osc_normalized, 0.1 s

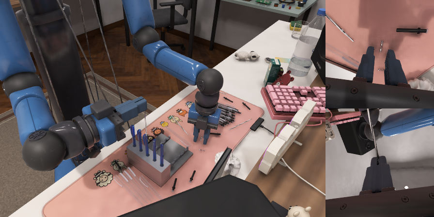R 467 -101 1016, 17 99 -1, -99 17 -1, 2. L 527 112 771, 2 -4 -100, 94 35 0, 22. Base. Camera 792 -404 1375, -50 58 -64, 76 65 1

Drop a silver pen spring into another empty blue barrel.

[0.001, 0.002, -0.100, 0.000, 0.000, 0.000, 0.98, -0.002, 0.000, -0.010, 0.000, 0.000, 0.000, 0.53, 0.000, 0.000, 0.000]
